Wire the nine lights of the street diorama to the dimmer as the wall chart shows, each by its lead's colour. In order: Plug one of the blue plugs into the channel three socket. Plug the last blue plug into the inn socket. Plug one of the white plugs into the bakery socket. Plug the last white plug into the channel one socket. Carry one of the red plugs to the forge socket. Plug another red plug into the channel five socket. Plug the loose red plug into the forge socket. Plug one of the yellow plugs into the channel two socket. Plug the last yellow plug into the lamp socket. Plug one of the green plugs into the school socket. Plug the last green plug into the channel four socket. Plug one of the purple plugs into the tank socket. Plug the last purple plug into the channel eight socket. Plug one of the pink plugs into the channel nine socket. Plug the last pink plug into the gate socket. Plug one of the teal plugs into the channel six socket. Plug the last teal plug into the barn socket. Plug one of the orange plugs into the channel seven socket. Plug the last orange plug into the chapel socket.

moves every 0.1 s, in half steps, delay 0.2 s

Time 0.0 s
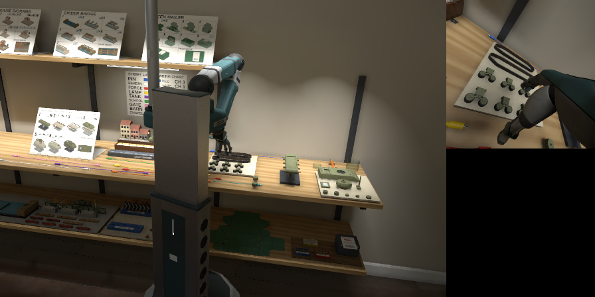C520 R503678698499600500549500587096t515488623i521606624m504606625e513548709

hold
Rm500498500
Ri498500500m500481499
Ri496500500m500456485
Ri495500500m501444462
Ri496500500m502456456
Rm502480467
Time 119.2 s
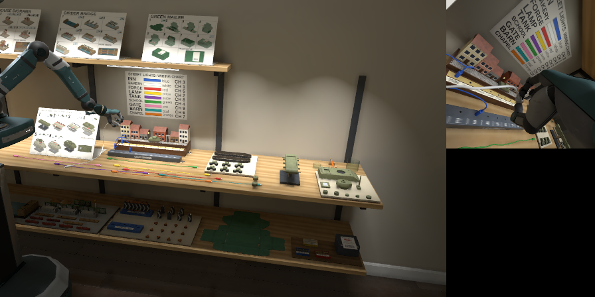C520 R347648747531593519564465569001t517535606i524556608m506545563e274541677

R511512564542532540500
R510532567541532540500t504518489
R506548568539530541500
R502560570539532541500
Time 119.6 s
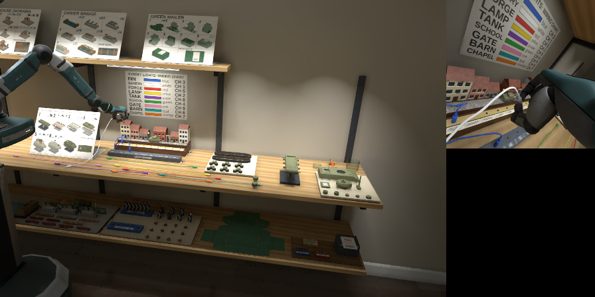C520 R348650762510590542587471541002t518534607i518556608m506545563e276548683

R502570570541532540500
R499586566534526534500
R499602560524516525500
R497604544514508514500
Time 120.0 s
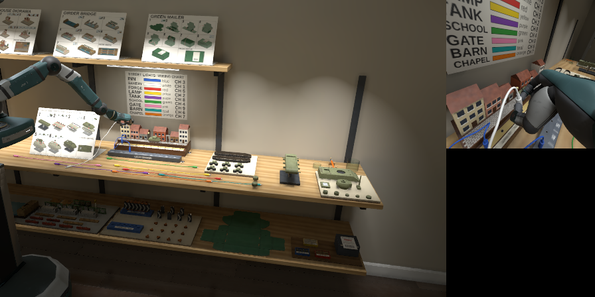C520 R348664778497577564598492515001t518534607i519556608m506545563e281564693

R496596525
R499574509
R500552500
R501530497t502518489i504485489
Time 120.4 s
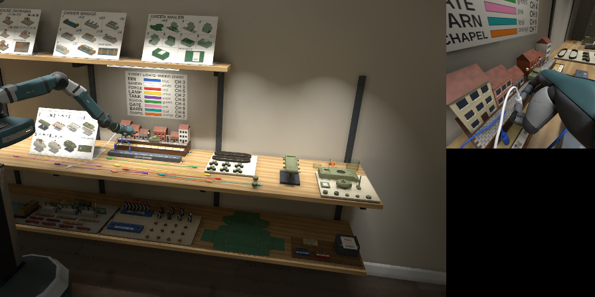C520 R347684785494573569599498512002t518534607i518556608m506545563e283583699

R501512497t501513492i502488492m500500499
Rt501509495i502492495
Rt501508495
Rt501508496
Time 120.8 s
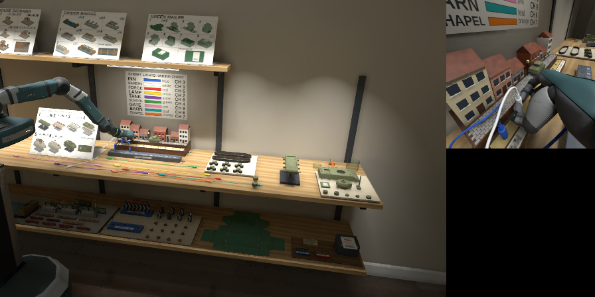C520 R347688785494572569599497512001t518534606i522556608m506545562e284586699

hold
hold
hold
hold
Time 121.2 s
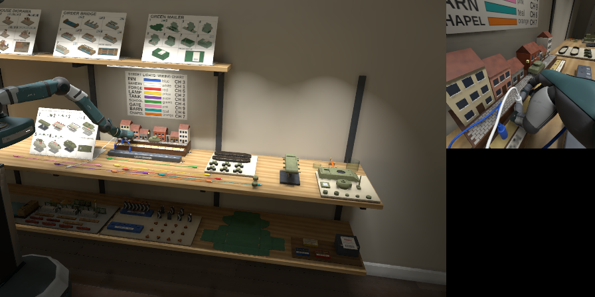C520 R348688785494572569599497512002t518534607i520556608m506545562e284586699

R500510500501502502500
R500520500501502504500
R500516500
hold
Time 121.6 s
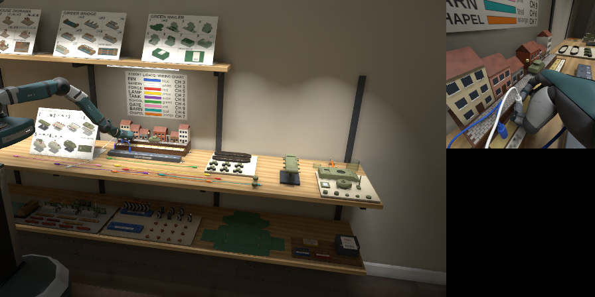C520 R347690784494572569599498511002t518534607i520556608m506545562e284588700

hold
hold
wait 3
R501504497
R501508497
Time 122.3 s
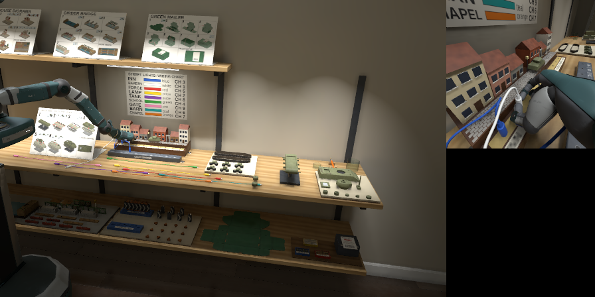C520 R348690785494572569599498511002t518534607i520556608m506545562e284589700

R502510499
R500508500
Rt501509495i501491494m500500501
Rt501511494i501490493
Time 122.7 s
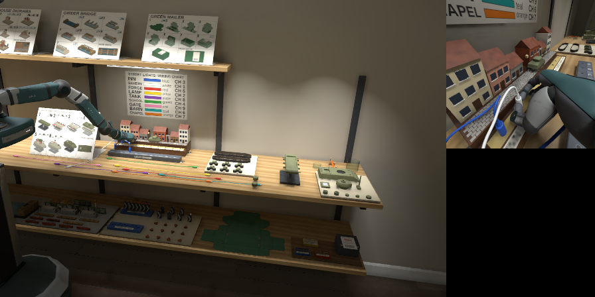C520 R348692784494572569599498511002t518534607i520556608m506545562e284590700

Rt502513493i502488492
Rt502515492i503487491
Rt502517491i504485491
hold
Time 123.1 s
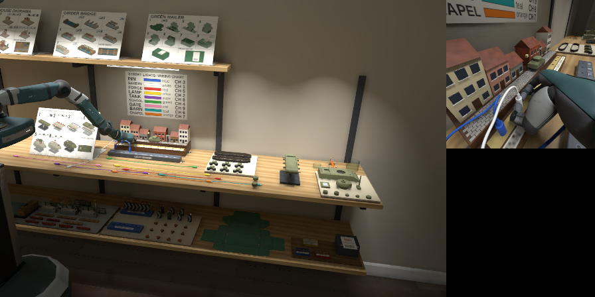C520 R348692784494572569599498511002t519534607i519557607m506545563e284590700

Rt501517490i503484490
Rt502518489i504484489
hold
Rt501518489
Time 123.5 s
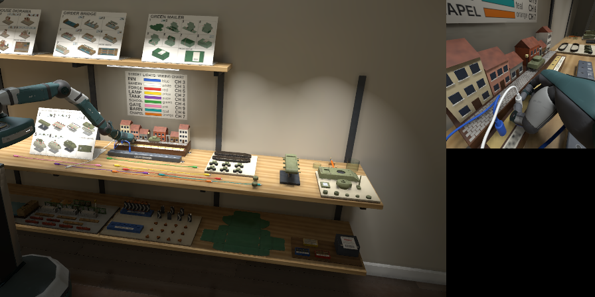C520 R348692784494572569599498511002t519534607i519556607m506545563e284590700

R497504499
R497506499
R497508499
R499510498
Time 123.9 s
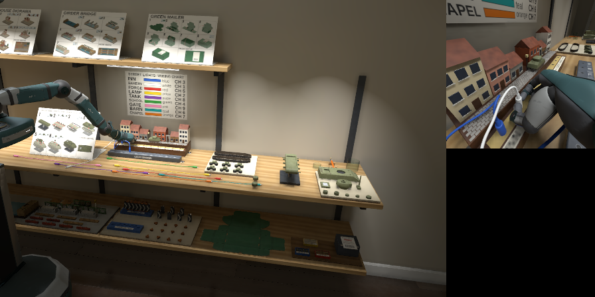C520 R348692784494572569599498511002t519534607i519557607m506545563e284590700

R499514496
R497516497
R497516499
R497518499501500502500
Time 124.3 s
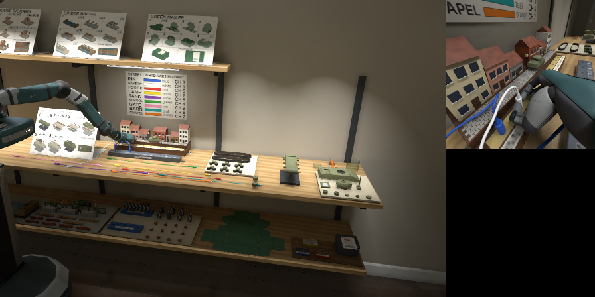C520 R348693784494572569599498511002t520534607i519556607m506545563e285591700

R499518498
R499520496
R497520497498500501500
R497522497
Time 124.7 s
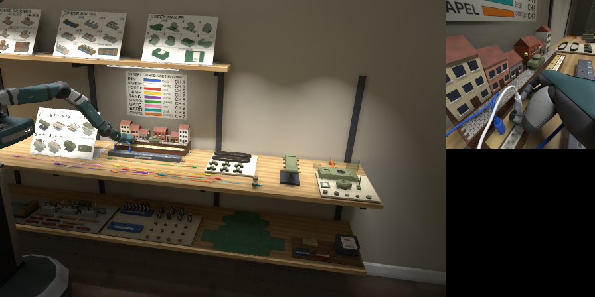C520 R348693784494571570599498510002t521534607i519556606m506545563e285592700

R497522499
hold
hold
hold
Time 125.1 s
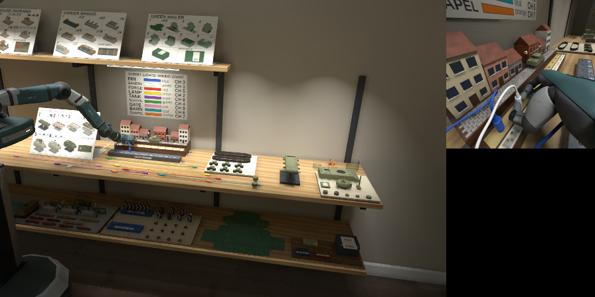C520 R348695784494571570599498510002t521534607i519556606m506545563e285593700

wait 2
R498506501
R498498501t498514492i502488493
R499496503t499505498i501495498
Rt500499500i499501500
Rt501496500i498503499
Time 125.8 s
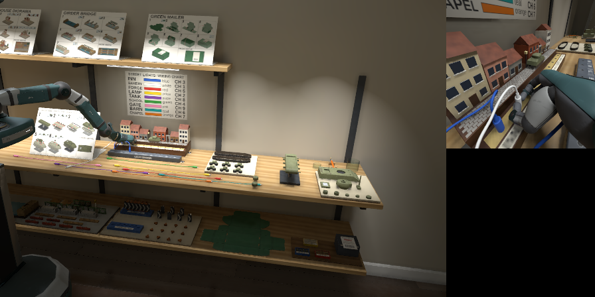C520 R348694784494572569599498510002t520534607i520556607m506545563e285592700

Rt501494500i499505499
Rt500492501i499509500m500499505
Rt498496500i499507501m500499506
Rt497499500m500500506
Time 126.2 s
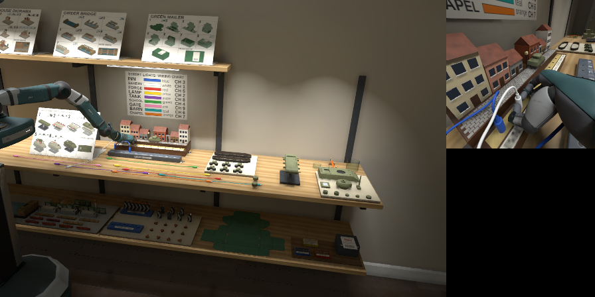C520 R348694784494572569599498510008t521529607i518560606m506545563e284592700

R499498496m500500506
R501490485500502500500t499502500m500500505
R503478473m500499504
R502454476500502500500t500501500m500500502
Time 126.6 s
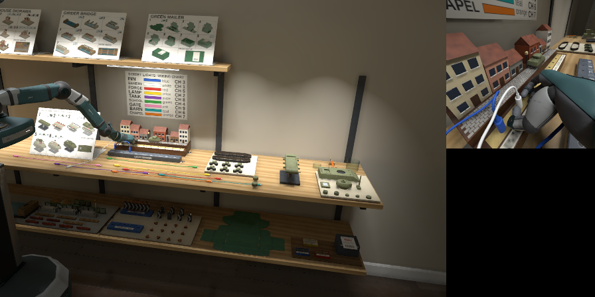C520 R347694784494572569599498510013t518527607i518566607m506544571e285591699

R500430483500502500500
R498404490m500500501
R491390488
R474394469
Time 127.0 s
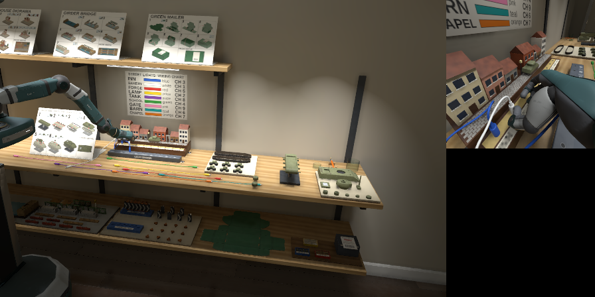C520 R348682779495572570600498508012t518528607i518566607m506544573e284577696

R455410448
R444438435
R442462436
R450478446501500502500
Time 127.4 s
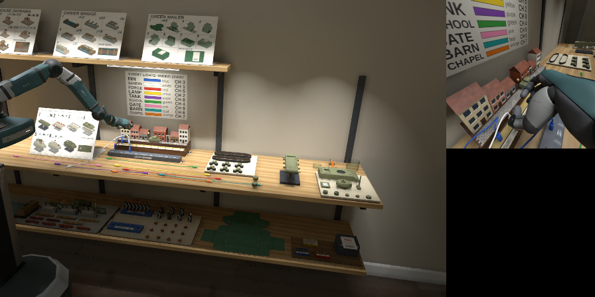C520 R342661771496572570600498508011t518528607i518566607m506543574e278555689

R462484461
R477492479
hold
hold
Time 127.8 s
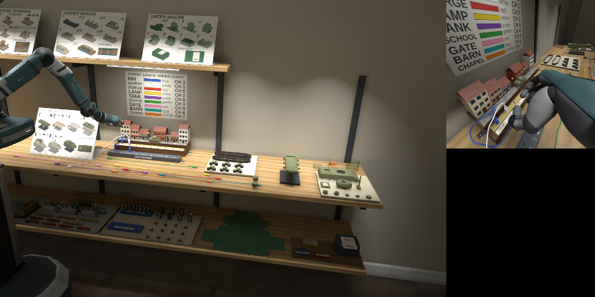C520 R332656760496571570600498507011t518528607i518566607m506543574e274547685

hold
hold
R499500498500500500500 B507500500
B519500500
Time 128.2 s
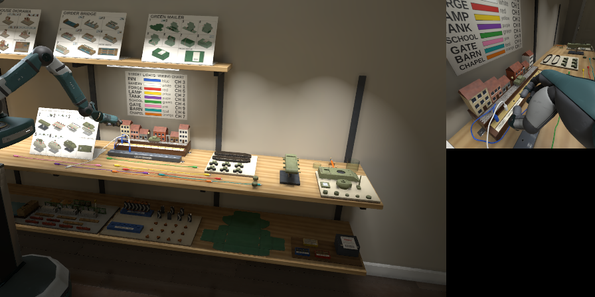C520 R332657760496572570600498508011t518528607i518566607m506543574e274547685

B533500500
R506502500 B545500500
B554500500
B560500500
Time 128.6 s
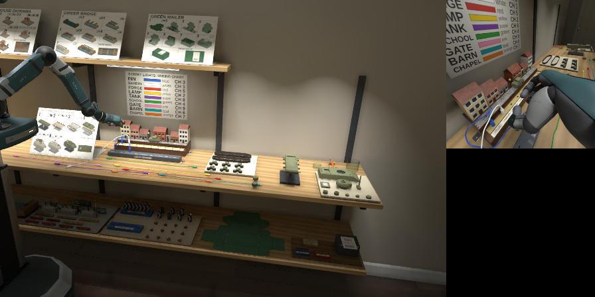C520 R342657758496572570600498507011t518528607i518566607m506543574e286547683

B563500500
B563500499
B560500499
B553500500
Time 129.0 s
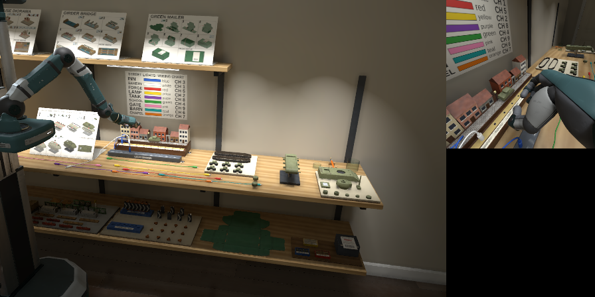C520 R371657754496572570600498507011t518528607i518566607m506543574e312547679

B544500500
B533500500
B520500500
hold
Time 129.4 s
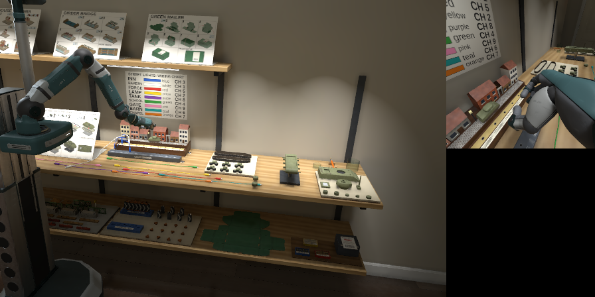C520 R389657752496572570600498507011t518528607i518566607m506543574e331547676

hold
hold
hold
hold
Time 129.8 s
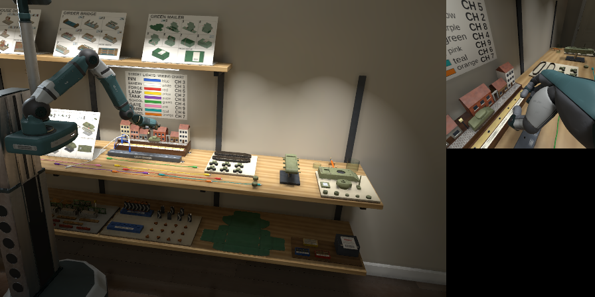C520 R391657751496572570600498508011t518528607i518566607m506543574e333547676

hold
hold
R475504503498500511500
R449508506498502522500
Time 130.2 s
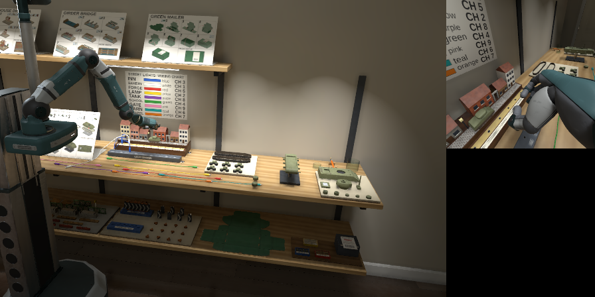C520 R391657751496572570600498507011t518528607i518566607m506543574e333547676

R422510508494504530500
R404514506491506538500
R390516502486508543500
R376518499481510547500
